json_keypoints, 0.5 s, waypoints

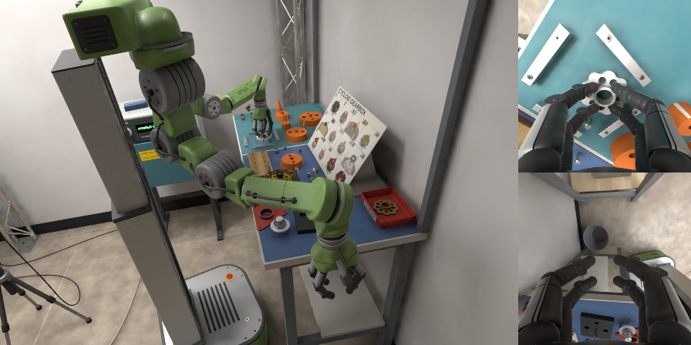R 286 -575 131, 10 -2 -99, -97 24 -10, 25, tips 18 -20 146, 18 21 147, -18 21 147, -18 -20 147. L 516 399 23, 0 0 -100, 87 50 0, 17, tips 18 16 146, 18 -17 147, -18 -16 147, -18 16 147. Base. Camera 9 -951 759, 27 79 -56, 92 -38 -11
{"right": {"points": [274.2, -573.0, 250.7, 307.8, -580.4, 133.5, 264.4, -569.6, 129.0], "thumb": [18.3, -20.3, 146.4], "index": [18.4, 20.7, 146.6], "middle": [-18.4, 20.6, 146.6], "ring": [-18.4, -20.4, 146.7]}, "left": {"points": [515.4, 398.6, 143.3, 531.8, 408.0, 23.4, 499.3, 389.3, 23.3], "thumb": [18.4, 16.4, 146.5], "index": [18.4, -17.0, 146.6], "middle": [-18.4, -15.8, 147.0], "ring": [-18.4, 15.7, 147.0]}, "base": [0.0, 0.0, 0.000]}

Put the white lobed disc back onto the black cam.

{"right": {"points": [275.0, -573.6, 250.8, 307.3, -581.0, 133.3, 263.9, -570.3, 129.2], "index": [18.4, 20.3, 146.6], "ring": [-18.4, -20.4, 146.5]}, "left": {"points": [515.1, 398.7, 143.3, 524.2, 403.7, 23.4, 506.8, 393.7, 23.3], "thumb": [18.7, 7.1, 143.5], "index": [18.4, -4.1, 141.8], "middle": [-18.4, -1.6, 142.1], "ring": [-18.4, 1.4, 141.6]}, "base": [0.1, -0.6, 0.000]}
